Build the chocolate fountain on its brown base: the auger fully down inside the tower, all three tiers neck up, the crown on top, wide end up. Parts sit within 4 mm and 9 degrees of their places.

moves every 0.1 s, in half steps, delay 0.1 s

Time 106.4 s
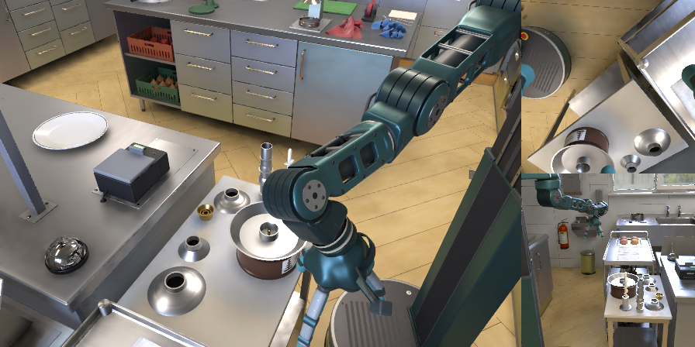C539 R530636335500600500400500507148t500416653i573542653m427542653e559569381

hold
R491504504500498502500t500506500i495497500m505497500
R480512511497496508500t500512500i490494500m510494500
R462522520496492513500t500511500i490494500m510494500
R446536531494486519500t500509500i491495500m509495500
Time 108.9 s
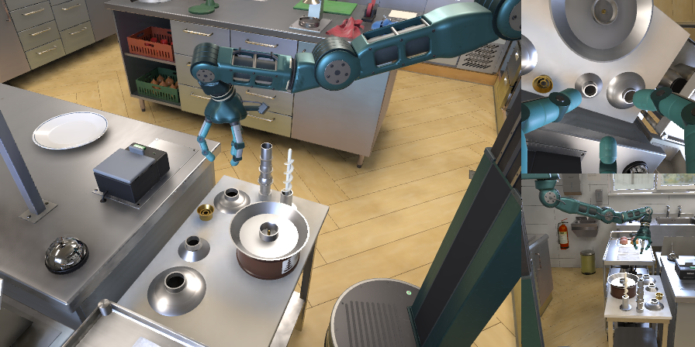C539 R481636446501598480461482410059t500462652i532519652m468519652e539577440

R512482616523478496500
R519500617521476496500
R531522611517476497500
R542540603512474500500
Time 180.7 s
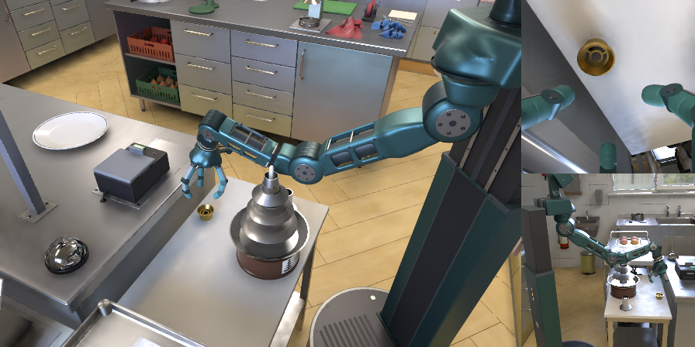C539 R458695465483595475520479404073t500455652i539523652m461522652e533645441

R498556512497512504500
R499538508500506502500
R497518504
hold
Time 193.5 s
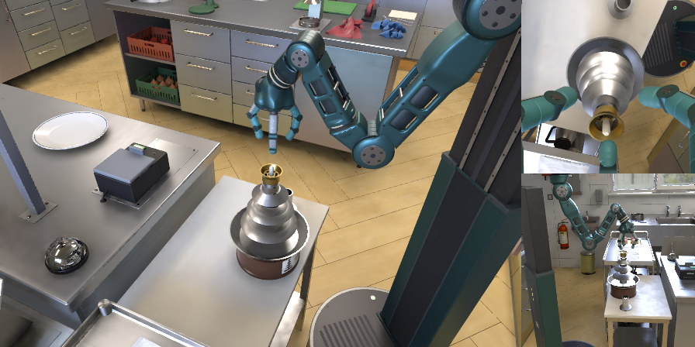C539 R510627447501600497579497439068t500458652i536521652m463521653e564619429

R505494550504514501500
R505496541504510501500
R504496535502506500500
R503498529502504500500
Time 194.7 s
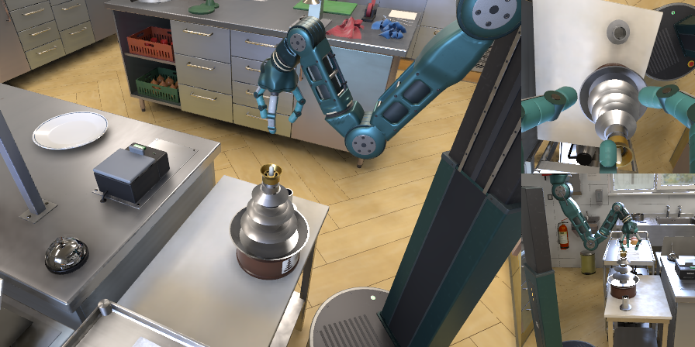C539 R512625461500600500572500431068t500458652i536521652m463521653e563618434

hold
hold
hold
hold
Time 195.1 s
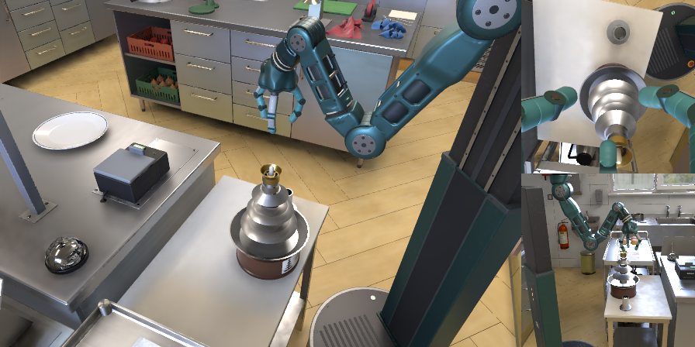C539 R512625461500600500572500431068t500458652i536521652m463521653e563618434

hold
hold
hold
hold
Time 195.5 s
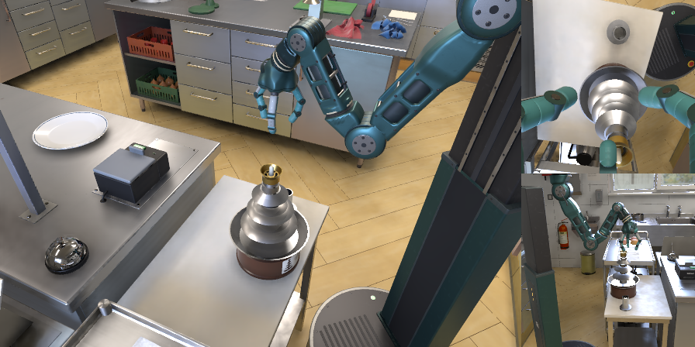C539 R512625461500600500572500431068t500458652i536521652m463521653e563618434

done
